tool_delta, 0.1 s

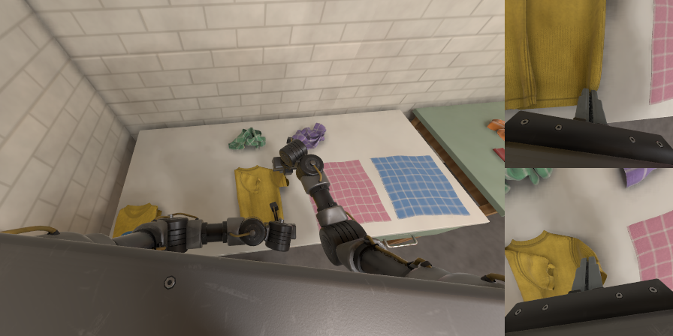R 135 716 448, -2 97 26, 99 0 10, 2. L 110 759 207, 15 92 36, 99 -13 -9, 3. Base. Head 6 57. Camera 1598, 0 84 54, 100 0 0

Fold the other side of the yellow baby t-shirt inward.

R503484490500506500503 L500495494495504494503 E500500
